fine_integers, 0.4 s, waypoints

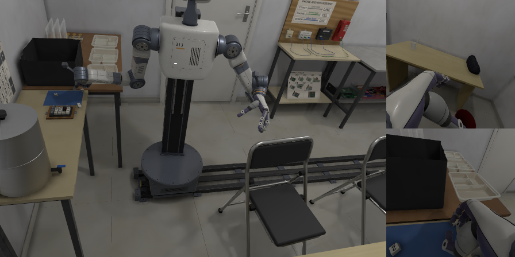R -57 -611 43, -15 -45 -88, -95 31 0, 9, tips 17 30 106, 18 64 108, 7 44 74, -10 41 66, -21 39 59. L 494 262 275, 52 -65 -56, -81 -58 -8, 96, tips 15 12 123, 21 -106 124, 4 -106 125, -13 -107 122, -28 -104 102. Base. Camera 1414 -153 955, -77 15 -62, 8 99 13
-5652,-61100,4297,15961,-21902,4049,884,1741,2999,10622,1786,6396,10797,666,4370,7370,-951,4056,6583,-2148,3882,5927,49410,26232,27498,21950,-11822,12136,9600,1502,1195,12310,2112,-10564,12424,398,-10617,12530,-1257,-10692,12153,-2816,-10436,10223,0,0,0

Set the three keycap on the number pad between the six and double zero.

-8280,-60124,2610,9841,-24969,2442,929,1748,2995,10616,1742,6417,10732,666,4374,7383,-956,4013,6535,-2116,3872,5909,49445,26253,27467,21948,-11816,12134,9600,1501,1195,12310,2112,-10562,12425,398,-10616,12531,-1257,-10692,12153,-2816,-10435,10223,-2,0,-5
